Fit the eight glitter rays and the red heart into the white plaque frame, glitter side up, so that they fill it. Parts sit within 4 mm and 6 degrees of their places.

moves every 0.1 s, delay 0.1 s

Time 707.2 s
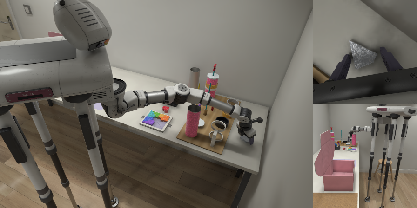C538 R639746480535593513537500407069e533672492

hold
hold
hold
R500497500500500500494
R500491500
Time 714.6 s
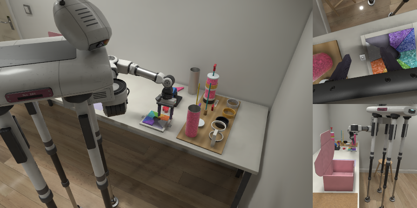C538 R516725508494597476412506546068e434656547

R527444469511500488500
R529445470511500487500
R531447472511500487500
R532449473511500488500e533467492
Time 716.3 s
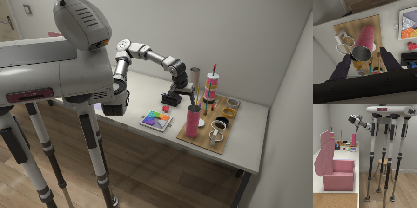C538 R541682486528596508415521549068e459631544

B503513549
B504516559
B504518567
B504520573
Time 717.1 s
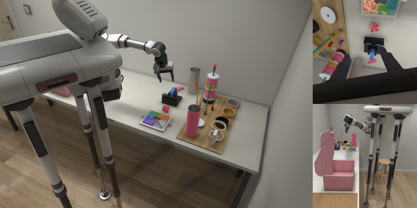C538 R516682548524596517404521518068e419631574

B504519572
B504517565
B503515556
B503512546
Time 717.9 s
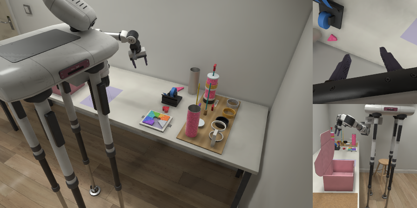C538 R476682593518596523403521487068e376631588

hold
hold
hold
hold
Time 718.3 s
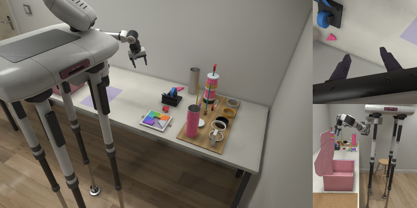C538 R476682593518596524403521487068e376631588

hold
R504503502500500500523
R510508504499500501500
R520515508
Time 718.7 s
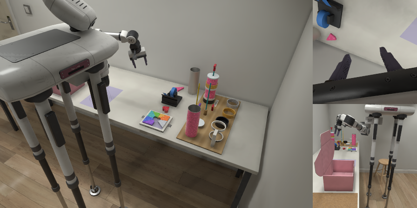C538 R477683594518596524403521487069e376631588

R530522511498501501500
R540528516499501500500
R547533519500501498500
R551536521502501496500
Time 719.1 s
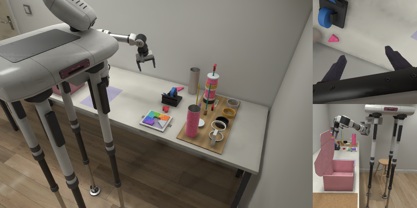C538 R490692599517596521403520487091e388633595

R552537521502502495500
R551536521502502495500
R551537521
R551537521500501499500
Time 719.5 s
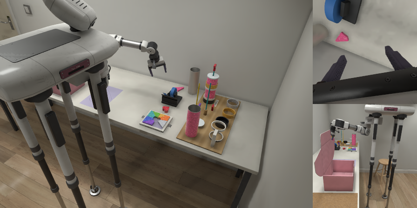C538 R510707607523595523404526490091e406641603

R550538520498501502500
R547539518495501505500
R545539517492501508500
R542538516489501511500
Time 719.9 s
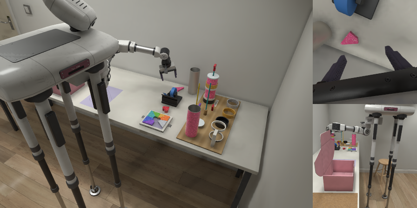C538 R530723615519597518403521490091e428651605

R538535514488501512500
R531531510490501511500
R524526507493501508500
R515519505495501505500
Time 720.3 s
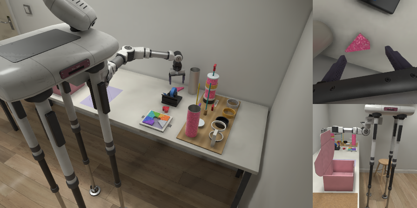C538 R545736621503600503401503490091e454663600

R508512503
R503506502
hold
hold
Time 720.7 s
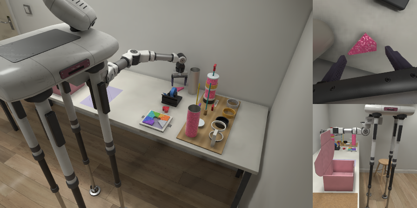C538 R548740622500600500400500490091e464668595

hold
R502505501
R505510501500499500500
R505514501
R503513501
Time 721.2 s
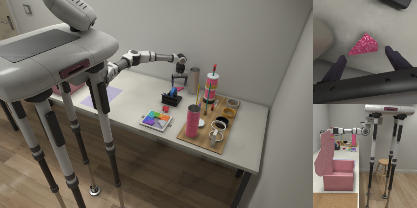C538 R549742622500600500401500490091e465669594

R502510501
R501507500
hold
hold
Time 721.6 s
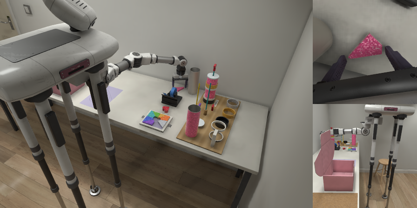C538 R550747623500600500401500489091e467671593

hold
R500500500500500500482
hold
hold
hold
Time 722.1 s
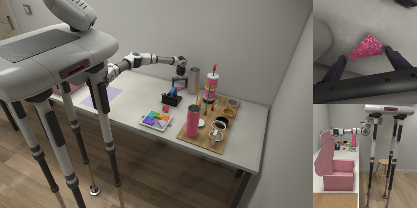C538 R550747623500600500401500489087e467672593

hold
hold
R500499500500500500494
R500494500
R499486500
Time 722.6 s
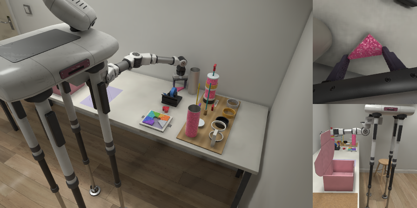C538 R550747623500600500401500489077e467672593

R495474498500503499500
R490465495501506498500
R482456490504510496500
R475454483506514494500
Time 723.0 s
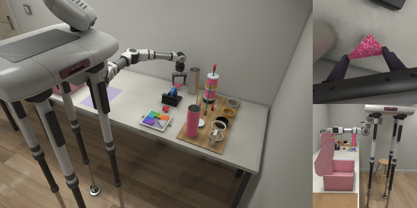C538 R547736621502600502400502495077e462666596

R471456475508516492500
R471462468509517491500e446472513
R473468461510517491500e451476508
R475474455510516492500e457479504
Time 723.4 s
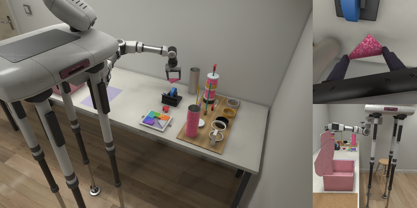C538 R536719610515598512402512518077e440653604

R477480449508516493500e467483501
R479487444506515495500
R481494441503515498500
R482500439501515501500
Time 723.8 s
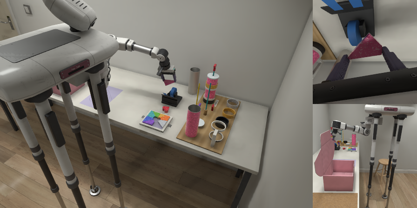C538 R526712589527595519410517540077e426646605

R484505438499515504500
R485509437498515506500
R486513437497514507500
R485516438496514509500
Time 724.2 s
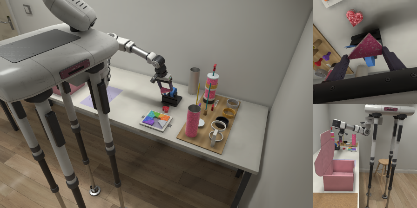C538 R519714564525596512420513558077e428643604

R486518439496514510500
R487520440496515510500
R487523441496515510500
R487525443497515509500
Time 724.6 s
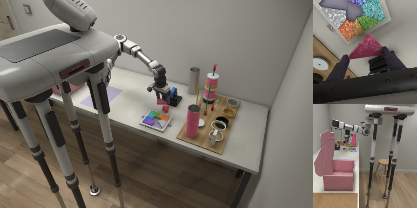C538 R513722539513599504432506573077e443645602

R488526446499514508500e549519484
R489526450499513507500
R492524459499511505500
R494521469499509503500
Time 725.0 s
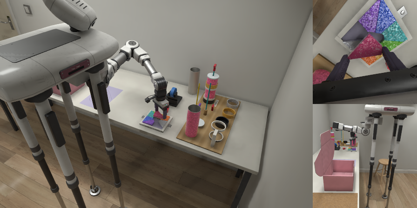C538 R509732520503600501445501584077e463652595

R496516481500506502500
R497512489500503501500
R499506496
hold
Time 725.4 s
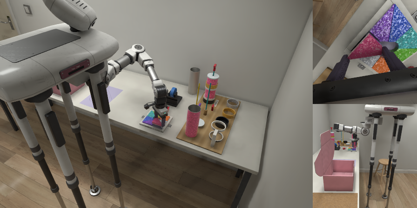C538 R507739511500600500453500588077e472657590

hold
hold
R500504500
R500509500
R500510500
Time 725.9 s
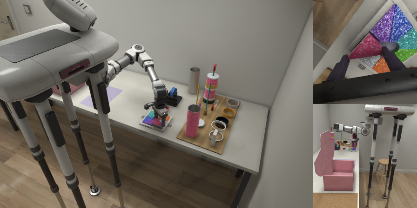C538 R507740511500600500453500588077e472657590

R501507500
R501504501500500499500
R500503503
R499503503
